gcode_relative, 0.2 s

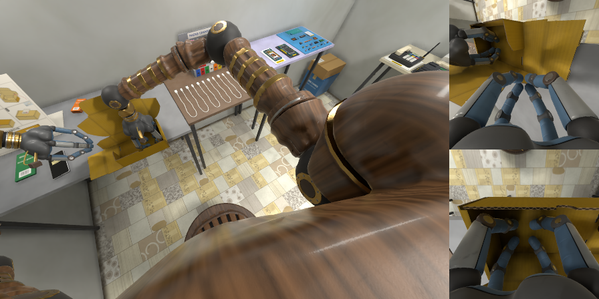R 638 129 838, -1 -1 -100, 66 75 -2, 38, tips 0 -30 176, 29 0 176, 0 28 176, -29 0 176. L 676 377 910, 3 -67 -74, -75 48 -46, 12, tips 0 16 179, 16 0 179, 0 -16 179, -16 0 179. Base. Head -26 61. Camera 92 -25 1496, 43 -22 -87, -44 -90 0

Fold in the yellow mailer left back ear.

T1 G91 G1 X0.0 Y0.0 Z0.0 A0.0 B0.0 C0.0 S46.9
T2 G91 G1 X37.2 Y12.5 Z-18.3 A-1.4 B0.6 C-3.0 S12.3
